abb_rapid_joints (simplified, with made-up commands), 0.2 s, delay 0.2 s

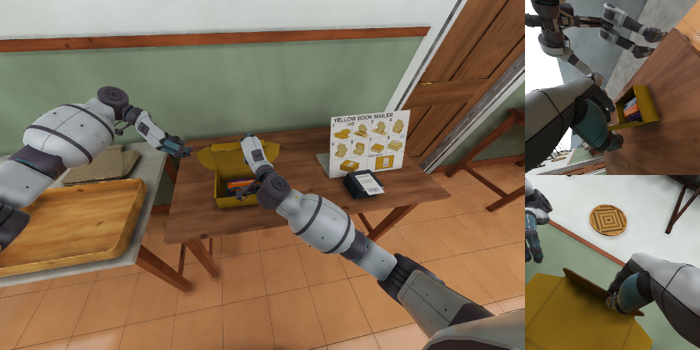R joints 42 29 -44 119 -41 -45 68, 739 -27 1030, 85 15 -50, 49 9 87, 0, tips 22 50 153, 29 69 156, 6 69 155. L joints 86 41 -58 65 124 -96 -147, 791 219 1021, 30 -65 -69, 91 42 0, 55, tips 22 -22 153, 29 -97 155, 6 -98 155. Torso joints 494. Base. Head -9 47. Camera 184 -12 1460, 67 -10 -73, -15 -99 0
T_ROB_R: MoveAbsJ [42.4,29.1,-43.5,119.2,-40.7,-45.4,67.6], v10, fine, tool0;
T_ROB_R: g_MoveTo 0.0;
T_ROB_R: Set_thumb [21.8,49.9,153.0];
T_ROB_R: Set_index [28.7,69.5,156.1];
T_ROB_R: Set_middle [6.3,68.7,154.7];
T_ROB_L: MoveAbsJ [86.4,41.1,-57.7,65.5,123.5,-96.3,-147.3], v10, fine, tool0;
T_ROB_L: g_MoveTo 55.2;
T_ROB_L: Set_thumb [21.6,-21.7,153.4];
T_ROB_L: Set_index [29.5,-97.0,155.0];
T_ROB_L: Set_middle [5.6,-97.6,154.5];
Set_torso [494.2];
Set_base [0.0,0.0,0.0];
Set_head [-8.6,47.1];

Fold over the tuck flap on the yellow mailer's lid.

T_ROB_R: MoveAbsJ [39.4,27.4,-41.7,116.6,-48.8,-40.4,72.2], v60, fine, tool0;
T_ROB_R: Set_thumb [21.7,53.8,152.3];
T_ROB_R: Set_index [29.1,65.5,155.1];
T_ROB_R: Set_middle [6.3,67.0,154.8];
T_ROB_L: MoveAbsJ [86.5,40.8,-57.8,64.8,123.5,-96.5,-147.5], v20, fine, tool0;
T_ROB_L: g_MoveTo 45.2;
T_ROB_L: Set_thumb [21.6,-23.7,153.5];
T_ROB_L: Set_index [29.5,-88.7,155.0];
T_ROB_L: Set_middle [5.6,-91.2,154.5];
Set_base [0.1,-0.2,0.0];
